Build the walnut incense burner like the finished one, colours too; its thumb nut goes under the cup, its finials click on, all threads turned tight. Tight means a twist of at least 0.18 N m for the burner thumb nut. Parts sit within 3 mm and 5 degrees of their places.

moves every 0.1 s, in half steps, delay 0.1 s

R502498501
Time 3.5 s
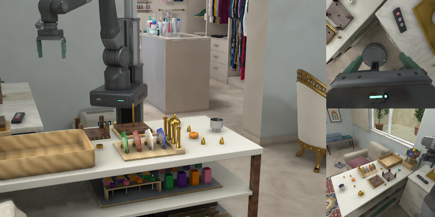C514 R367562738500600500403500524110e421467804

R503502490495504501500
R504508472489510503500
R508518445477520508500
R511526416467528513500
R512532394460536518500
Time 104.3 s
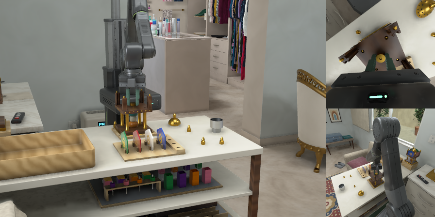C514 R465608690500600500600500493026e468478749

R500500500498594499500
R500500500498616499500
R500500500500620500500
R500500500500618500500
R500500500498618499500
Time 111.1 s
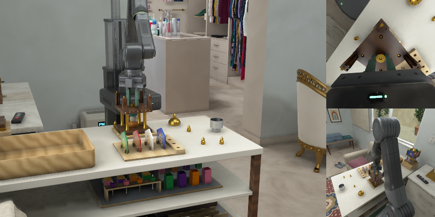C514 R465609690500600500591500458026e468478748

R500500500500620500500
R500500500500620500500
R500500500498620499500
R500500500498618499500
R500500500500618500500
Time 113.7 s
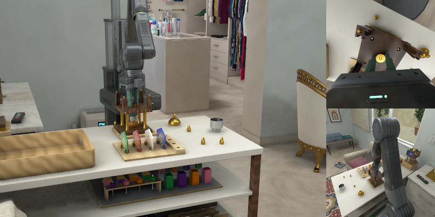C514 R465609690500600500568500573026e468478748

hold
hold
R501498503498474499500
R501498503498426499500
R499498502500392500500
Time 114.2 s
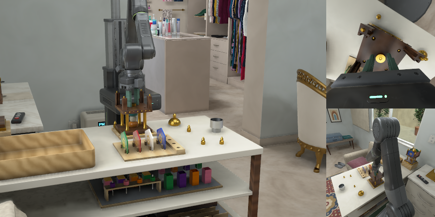C514 R465609690501600500556500583036e468478748

R499498502500382500500
R499498502500382500500
R499498502499382502500
R500500500499380502500
R502500501500380500500
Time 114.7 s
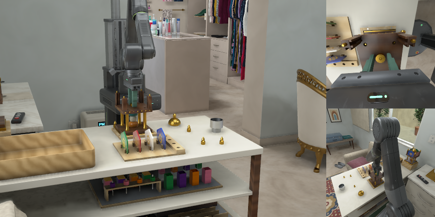C514 R464609690500600500451500587036e468478748

R501498503500382500500
R499498502500382500500
R499498502500380500500
R499498502500380500500
R501498503500382500500
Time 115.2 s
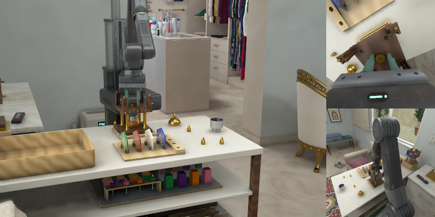C514 R464609690500600500400500493036e468478748

R501500503500382500500
R502500501499380502500
R500498500499380502500
R499498502500382500500
R499498502500382500500
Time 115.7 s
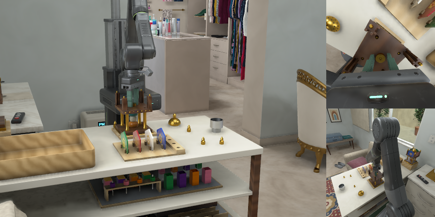C514 R465609690500600500463500407036e468478748

R501500503500380500500
R501498503500380500500
R501498503500382500500
R501498503500382500500
R501500503500380500500
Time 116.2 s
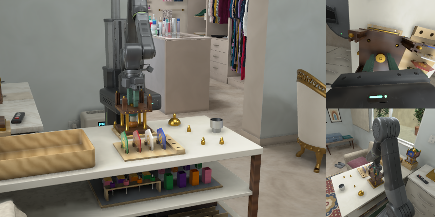C514 R465609690500600500568500426036e468478748

R499500502498380499500
R499498502498408499464
R499498502500456500500
hold
hold
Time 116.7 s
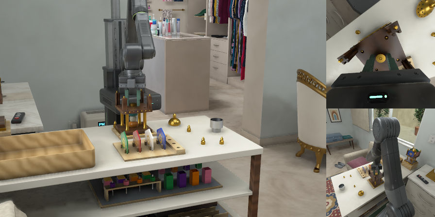C514 R465609690500600500600500493036e468478748

hold
hold
R501498503500528500500
R501498503500574500500
R501498503500606500500
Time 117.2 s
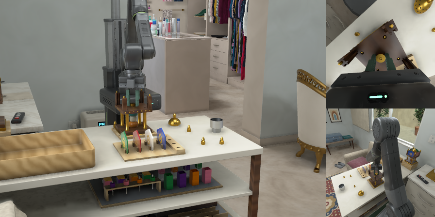C514 R465609690500600500597500477027e468478748

R501498503499618502500
R501498503499620502500
R502498501500620500500
R502498501500618500500
R500498500500618500500
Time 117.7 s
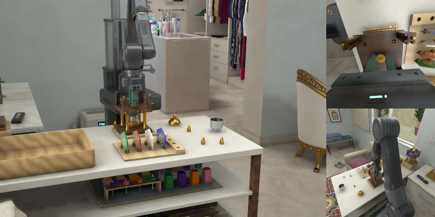C514 R464609690500600500523500403027e468478748

R500498500500620500500
R500498500500620500500
R500498500500618500500
R500498500498618499500
R500498500498620499500
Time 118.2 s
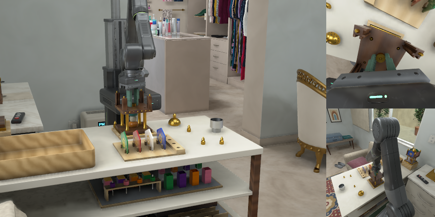C514 R465609690500600500423500436027e468478748

R500498500500620500500
R500498500500620500500
R500498500500618500500
R500498500498618499500
R499498502498620499500
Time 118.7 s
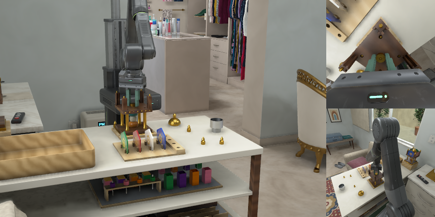C514 R465609690500600501409500542027e468478748

R499498502500620500500
R499498502500620500500
R499498502500618500500
R499498502500618500500
R499498502500620500500
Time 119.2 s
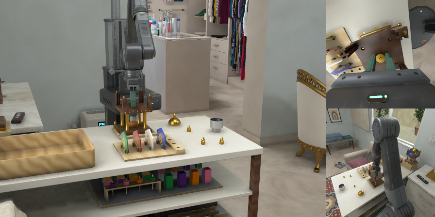C514 R465609690500600500499500600027e468478748

R499498502500620500500
R499498502500592500500
R499498502500544500500
hold
hold
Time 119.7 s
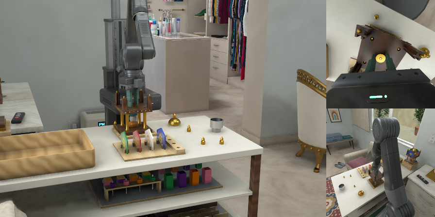C514 R465609690500600500568500573027e468478748

R499498502500500500510
R499498502500500500509
hold
hold
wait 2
R501500503500492500500
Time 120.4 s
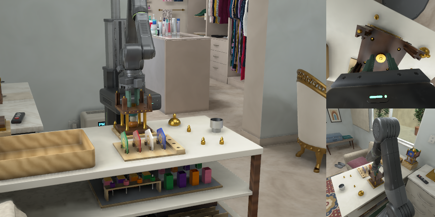C514 R464609690500600500568500573036e468478748

R501500503500450500500
R501498503500406500500
R499498502500386500500
R499498502500382500500
R499498502500380500500
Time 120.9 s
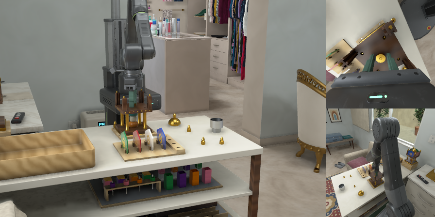C514 R464609690500600501505499600036e468478748

R499498502500380500500
R501500503500382500500
R501500503500382500500
R499498502500380500500
R499498502500380500500
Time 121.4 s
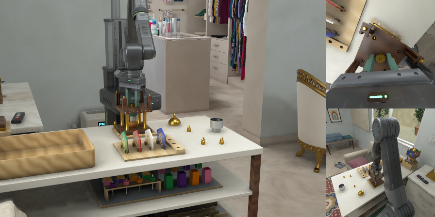C514 R464609690500600501412500548036e468478748

R500498500500382500500
R502500501500382500500
R501500503500380500500
R501498503500380500500
R499498502500382500500
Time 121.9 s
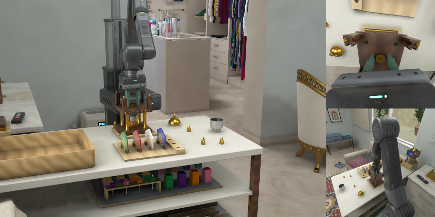C514 R465609690500600500419500441036e468478747

R499498502500382500500
R501498503500380500500
R501498503500380500500
R501500503500382500500
R499500502500382500500
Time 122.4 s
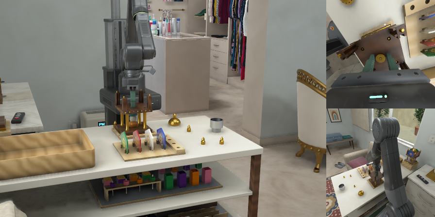C514 R465609690500600500518500402036e468478748

R499498502500380500500
R501498503498380499500
R501498503498382499500
R499498502500390500464
R499498502500430500500
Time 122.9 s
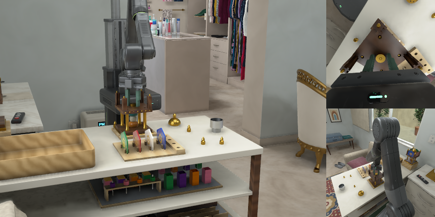C514 R465609690500600500596500473036e468478748

hold
hold
hold
hold
R501500503500508500500
R501500503500550500500
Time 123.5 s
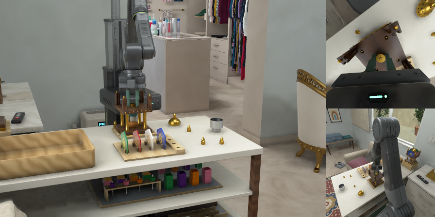C514 R465609690500600500600500493026e468478748

R501500503500594500500
R501500503500614500500
R501500503500618500500
R502500501500620500500
R500498500500620500500
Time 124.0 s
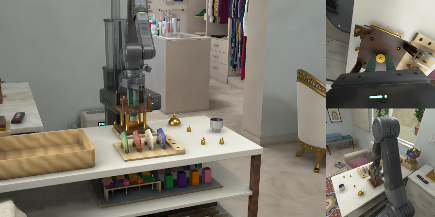C514 R465609690500600500564500423026e468478748

R500498500500618500500
R500498500500618500500
R500498500500620500500
R500498500500620500500
R500498500500620500500
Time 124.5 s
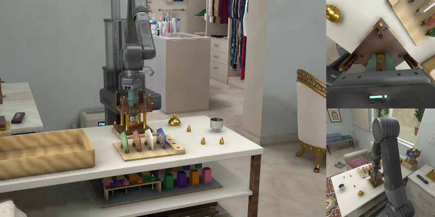C514 R465609690500600500458500409026e468478748

R500498500500618500500
R500498500500618500500
R500498500498620499500
R500498500498620499500
R500498500500618500500
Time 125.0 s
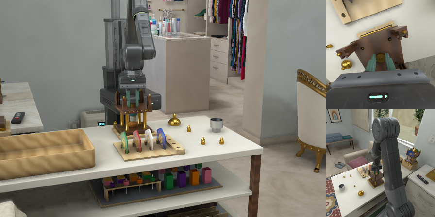C514 R465609690500600500400500499026e468478748

R499498502500618500500
R499498502500620500500
R499498502500620500500
R499498502500620500500
R499498502499622502500
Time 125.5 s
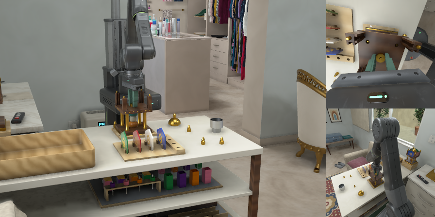C514 R465609690500600501455499589026e468478747

R499498502499622502500
R499498502498622499500
R501498503498614499500
R501498503500572500500
R500498500500528500500
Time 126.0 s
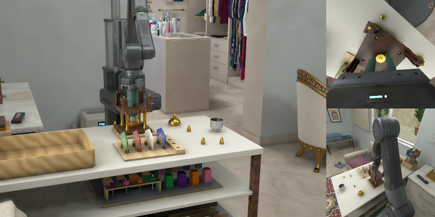C514 R464609690500600500559500581027e468478748

R499498502
hold
R499498502500504500500
R499498502500522500500
R499498502500540500500
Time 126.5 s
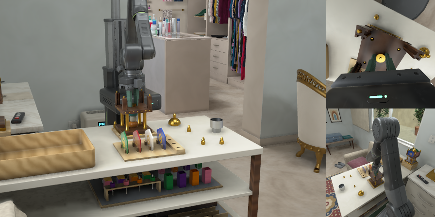C514 R465609690500600500569500572026e468478748

R502498501500532500500
hold
hold
R499498502500502500510
R499498502500502500509
hold
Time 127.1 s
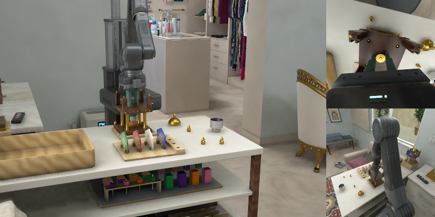C514 R465609690500600500580500560027e468478748

hold
hold
hold
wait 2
R501480503498500499539
R503456502
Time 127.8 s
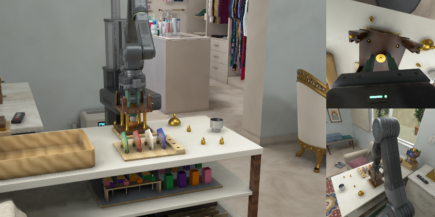C514 R464609690500600500581499559036e468478748

R514428503500490500500
R535414504500478500500
R569422505499456502500
R600442506499436502500
R616468506502426501500
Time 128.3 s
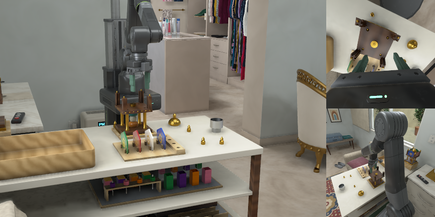C514 R476590690500600499564501577075e468472760

R620492504503422499500
R622510505501422498500
R623522506498422499500
R621532506498422499500
R622538505501422498500
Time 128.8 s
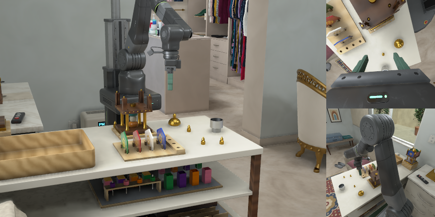C514 R509591692500600499496501600075e481474761

R620544504501422498500
R617552504501424498500
R614560505501426498500
R610566505499428497500
R597568504498438499500
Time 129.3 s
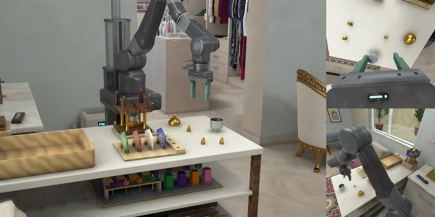C514 R541605693500600500430500572075e501485754

R578566505498448499500
R554560503501464498500
R530548501501480498500
R512530500499490497500
R502516501
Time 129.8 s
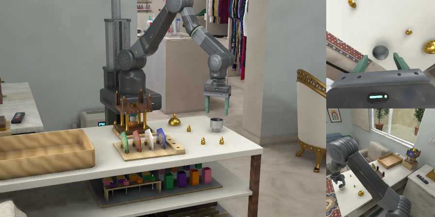C514 R558620693500600500409500542075e517498749

R499506502500500500500
hold
hold
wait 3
R496498500
hold
